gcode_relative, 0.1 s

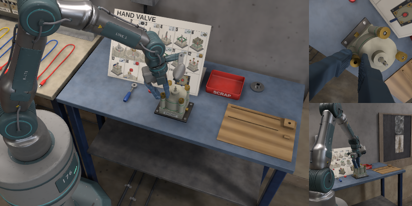R 448 339 112, 18 10 -98, 86 47 20, 19. Base. Camera 730 -508 1055, -24 62 -75, 94 35 -1

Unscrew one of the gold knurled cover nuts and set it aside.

G91 G1 X-0.7 Y0.8 Z0.0 A0.0 B-0.2 C7.5 S0.0
